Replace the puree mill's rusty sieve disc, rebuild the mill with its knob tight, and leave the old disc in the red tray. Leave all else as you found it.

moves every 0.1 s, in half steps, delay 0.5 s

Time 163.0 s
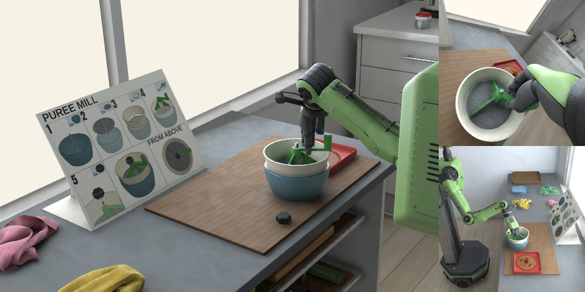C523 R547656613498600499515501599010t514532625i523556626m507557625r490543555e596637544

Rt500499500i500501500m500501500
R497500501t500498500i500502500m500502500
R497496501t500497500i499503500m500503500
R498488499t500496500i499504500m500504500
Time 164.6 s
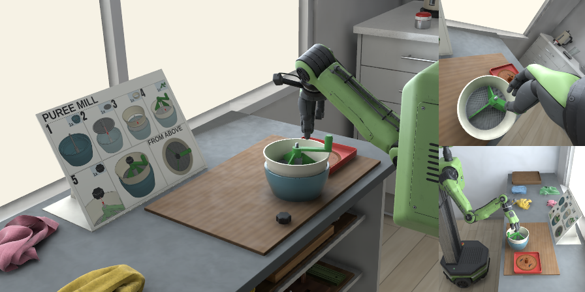C523 R546645613498600499516501599021t515529625i524565625m507565625r490540566e593633548

Rt500470501i494531501m499478466
Rt501466498i495531497m500483460
Rt500475496i494521495m501494469
Ri496510497m501499485
hold
Rm500501496
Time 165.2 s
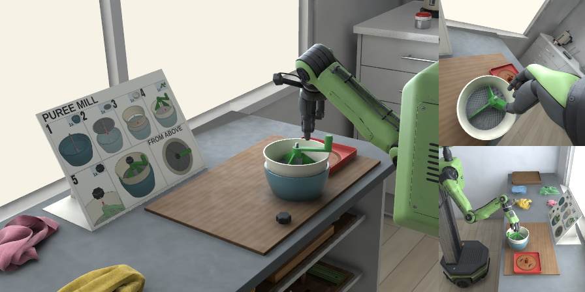C523 R546645613498600499516501599039t515513627i522585629m505549609r490540566e593633548

hold
hold
hold
hold
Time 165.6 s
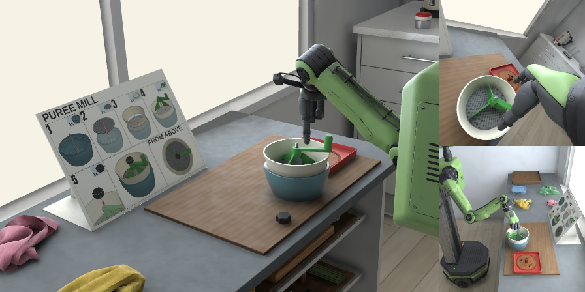C523 R546645613498600499516501599070t515489623i516605624m506542578r490540566e593633548

R495490487500496500500t500513502i499486502
R486482472500490500500t500517502i499483502
R473486448501480498500t500515501i500485501
R463496426501470498500t500510500i500489500
R458510417501466498500t500509500i500490500
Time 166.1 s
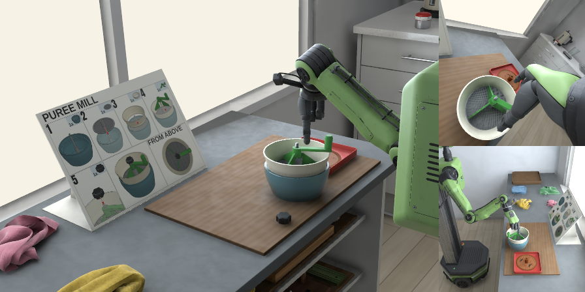C523 R546645613498600499516501599071t515488623i515606624m506544575r490540566e593633548

R458524419500464500500t500503500i500498500m500500499
R459538422500462500500t501512499i501491499m500500498r500500498
R459550426500462500500t500502500i500496500m500500499r500499500
R464566435500464500500t500502500r500500501
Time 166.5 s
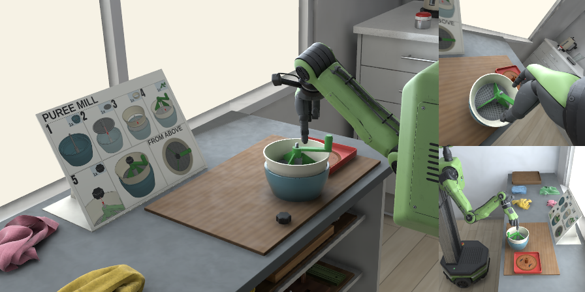C523 R541643603499600500502500600044t515506625i515587626m506544575r490540566e592637544

R469582442500468500500t500504500i500495500r500500501
R477588459498476499500t501514498i502485498m500500498r500501498
R485582475498484499500t500501500i500501500m500500501r499500500
R492564488500490500500r500500501
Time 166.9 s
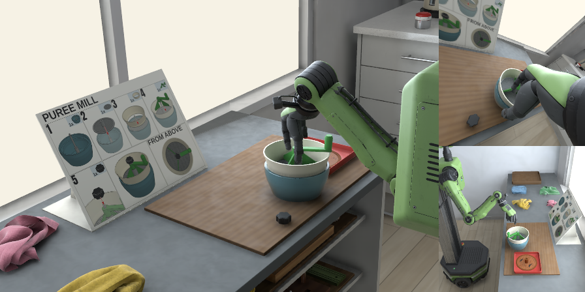C523 R532652584500600501470499595031t515515625i515577625m506544573r490540565e591646532

R498542495
R499520497499498502500t500497500
R499508497
hold
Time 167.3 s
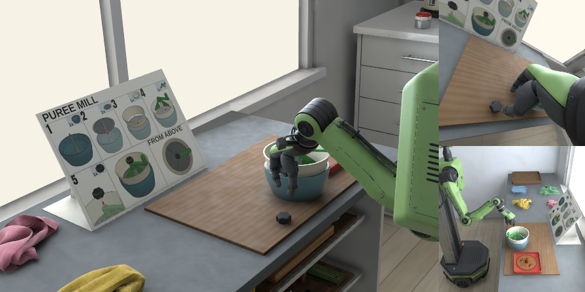C523 R528670576501600500454501589022t515521624i516572625m506543573r490540565e594653519

R500500500500500500500
hold
hold
R500516500500498500500t500506500i500495500
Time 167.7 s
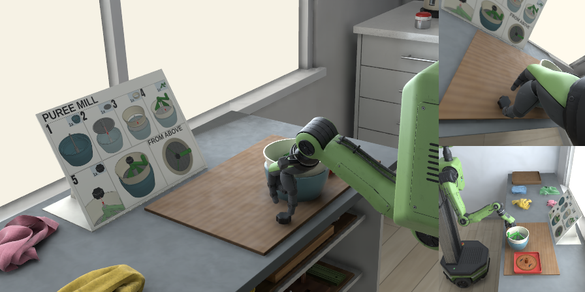C523 R528675576500600500453500588029t515516625i515578626m506544574r490540566e596655517

R500532500
R501534498500498500500t500506500i500494500
R501528498500498500500t500505500i500494500
R498516499t500504500i500494500
R498506499t500504500i500494500
Rt500505500i500494500
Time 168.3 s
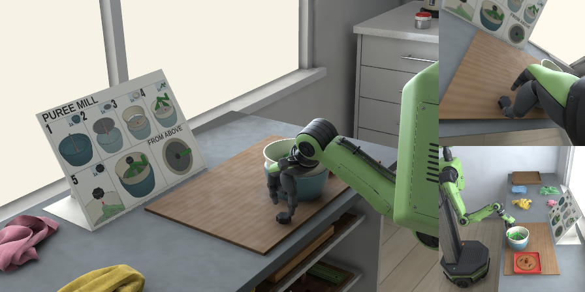C523 R528677576500600500452500588026t515518625i515575626m506544574r490540566e597655516

Rt500500499i500496500
Rt500506498i500493498m500500499r500500499
Rt501513497i502487496m500500497r500500497
Rt502519495i503483494
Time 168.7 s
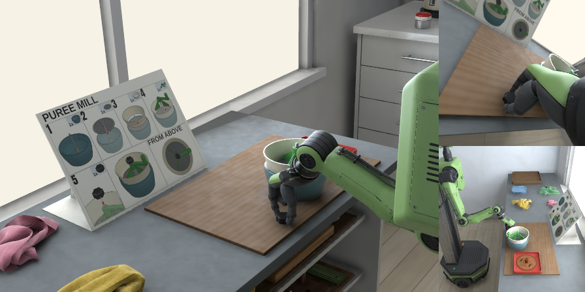C523 R528682576500600500451500587017t515524625i515569626m506543574r490540566e598656514

Rm500500497r500500497
R500496500i502484495m500500497r500500497
R500482500t502518495m500500497r500500497
R501462503500502500500m500500497r500500497
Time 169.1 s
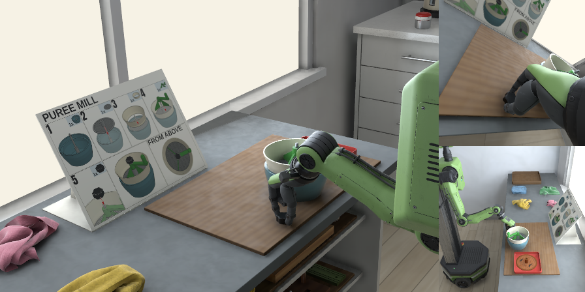C523 R528682576500600500451500587015t515525624i515566626m506543574r490540566e598656514

R503434508500508500500
R504410515500512500500m500500497r500501497
R508404530500518500500
R513406548500524500500m500500497r500501498
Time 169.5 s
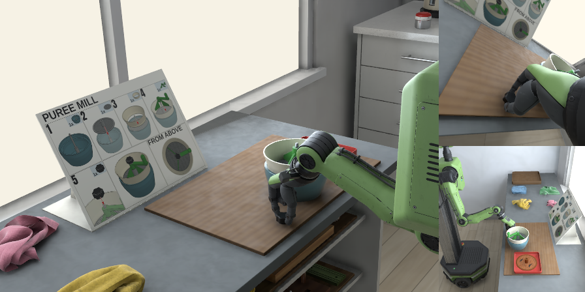C523 R528681576500600500452500587013t515526624i516565625m506544570r490541562e597656515

R519416564500530500500
R524428577500532500500m500501498r500501498
R528442588501532498500
R531456596500532500500
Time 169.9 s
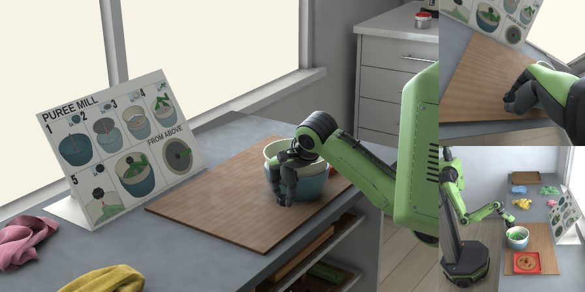C523 R528666578500600500458500591013t515526624i516565625m506544566r490541558e593652523

R531478591500528500500
R527494580500522500500
R520510553500514500500
R511518525502506501500
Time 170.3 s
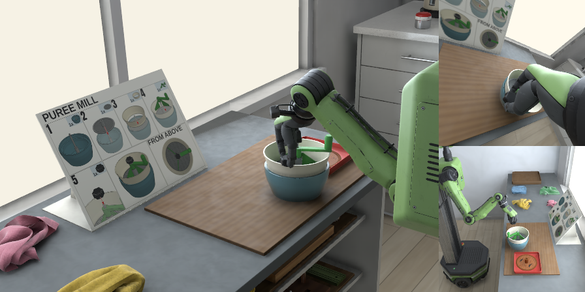C523 R533648593500600500480500598013t515526624i516565625m506544564r490542556e589641538

R505514509
R504506502
hold
hold
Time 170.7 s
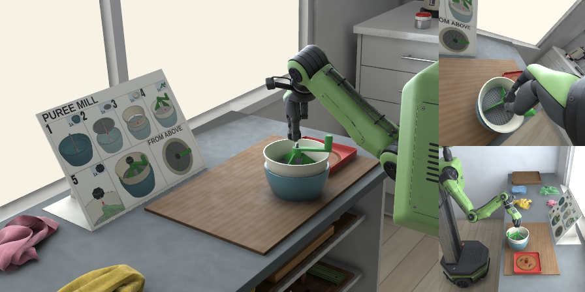C523 R538644612500600499499501600014t515526624i516565625m506545563r490542556e588633547

hold
R500508500499498497500
R502518501500496496500
R502520501499496497500
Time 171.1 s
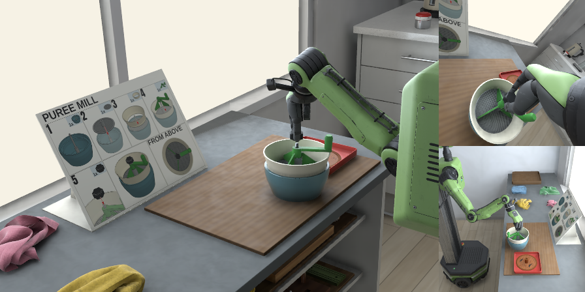C523 R540647614500600500501500600014t515526624i516565625m506545563r490542556e589634546

R500516500
R500510500
hold
R502504501
hold
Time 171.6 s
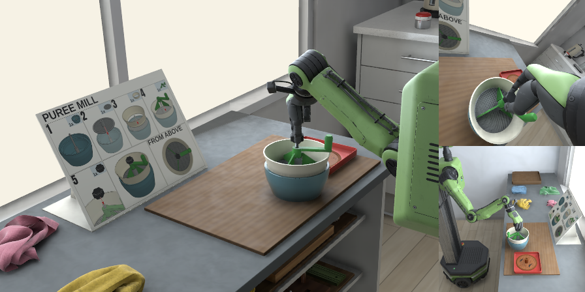C523 R540649614502600500499500600014t515526624i516565625m506545563r490542556e590634546

hold
R503504499503530523500t502521494i502481493r500501500
R508506497507562547500t503522494i503480493m500500499
R510506493515566559500
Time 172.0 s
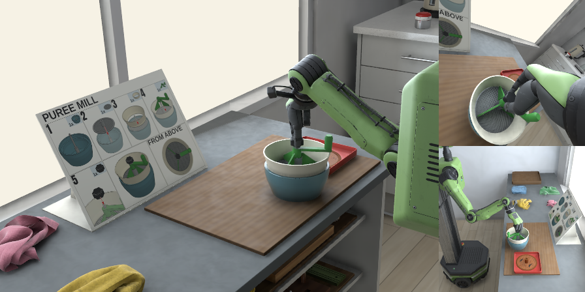C523 R540651614502600500498500600014t515526624i516565625m506545563r490542556e590635545

R510508492520554562500
R507508494519536550500i503479493
R503506497514518533500
R501504498506506516500
R498504499502502505500
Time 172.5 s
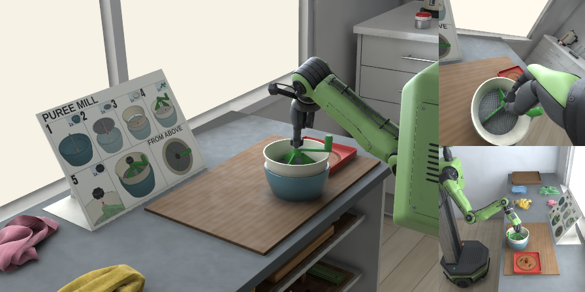C523 R540651614480598507527499596013t515526624i515565625m506545563r490543556e596638543

hold
hold
R498500499t502511498i501489497
R498498499t500499500i500499500
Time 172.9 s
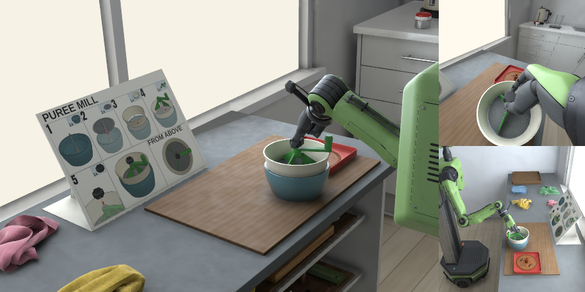C523 R541651613454585525548500588013t515527624i516566625m506545562r490543556e606641539

R499498497506502511500t500498500i500501500
R500496496511504520500t500497500i500502500
R498494499497500497500t500497500i500503500
R495490506481492465500t500493500i500507500m500499503r500499502
R490492508474484455500m500499507r500499505
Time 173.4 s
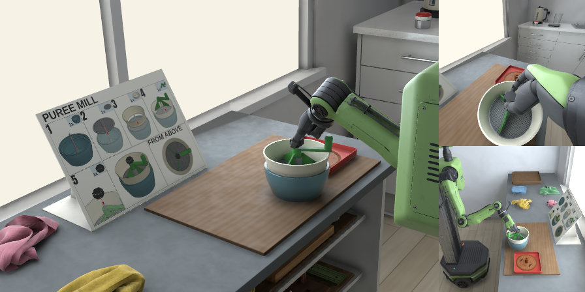C523 R541651613453585525548500588014t515527624i516566626m506545562r490543556e606641539

R490496507475478458500i499504500m500498507r500499505
R496496505476468456500m500500506r500499505
R496496505477456454500m500500505r500499505
R491498505478440452500r500499504
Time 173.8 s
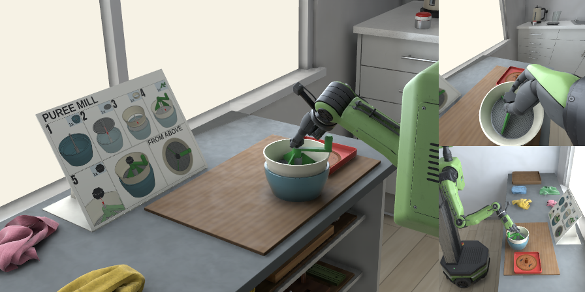C523 R540650614457587523547500588020t515522624i516571626m506544563r490543556e603640541

R489500504480426451500m500500503r500499503
R491502500487416452500
R493504497492410455500
R493504497498412457500
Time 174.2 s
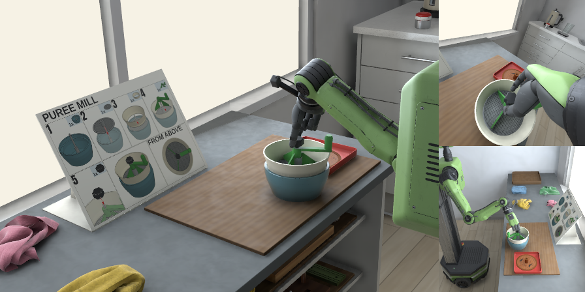C523 R540650614482598501530504595026t515518624i515575626m506543571r490542562e590634546

R494504495501422463500
R494502495503452479500
hold
R500500500501498498500
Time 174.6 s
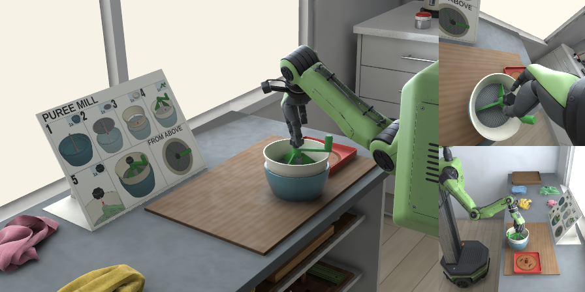C523 R539650614523597490476515596026t515518624i515575626m506543574r490540566e581629548

R500500500500500500500
R500500500t500504500i500494499
Rt500505500i500493499
R501502498t500505500i500494500
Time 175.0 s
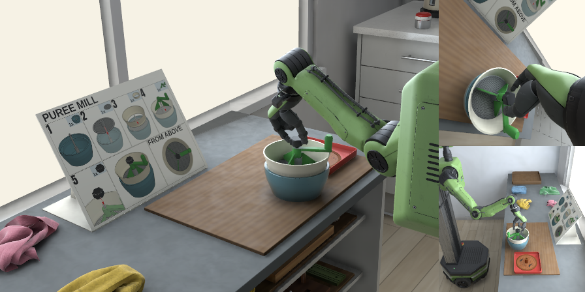C523 R539650614544589507440524576026t515518624i515575626m506543574r490540566e580630547

R501504498t500504500i500496500
Rt500504500i500496500
R498502499t500504500i500495500
R500502500499504502500t500503499i500497499
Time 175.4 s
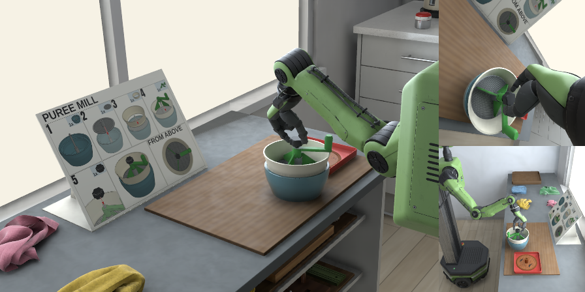C523 R539650614544589507440524576020t515522624i515570625m506543574r490540566e580630547

R501502503494522508500t501510497i501490497m500500498r500500498
R502500505489544515500t502518495i503483494m500500497r500500497
R504498506488564521500t502519495i503481494m500500497
R506498505491578524500t503519495m500500497r500500497
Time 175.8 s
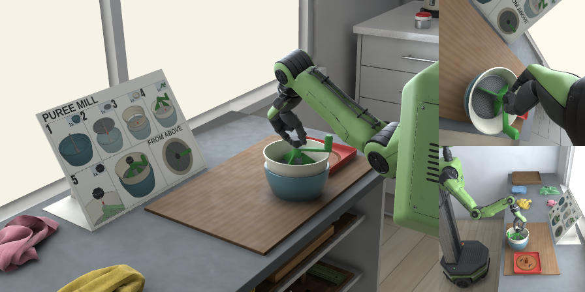C523 R539651614544589507440524576016t515524625i515568626m506543574r490540566e580631547

R509498504496590529500m500500497r500500497
R510498502499598530500m500500497
R509498500504600530500m500500497r500500497
R508500497510600531500
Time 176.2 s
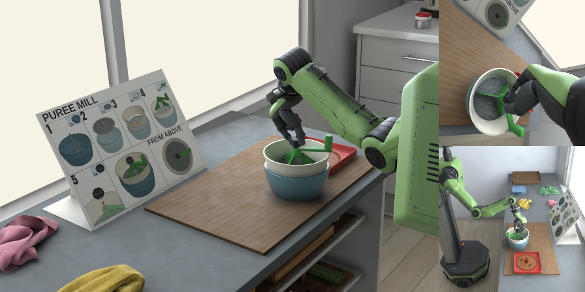C523 R539651614531594485470524592014t514525624i516565625m506543571r490540563e579627549

R507500494516588532500m500500497r500501497
R506500492520574529500
R504500491519554526500t505519495m500500497
R501500492521536523500m500501498r500501499
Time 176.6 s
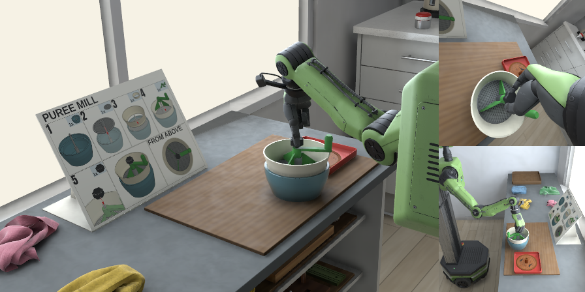C523 R540651614497597476526524593014t514526624i516566625m506543568r490541560e580626551

R501500494523524522500
R499500493523518522500
R498500495513512515500
hold
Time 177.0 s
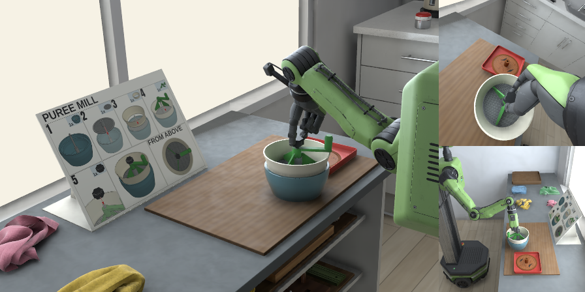C523 R540651614466594502570524568014t514526624i516566625m507543564r490542557e586631548

hold
hold
hold
R497498497505500504500t502509498i501491498
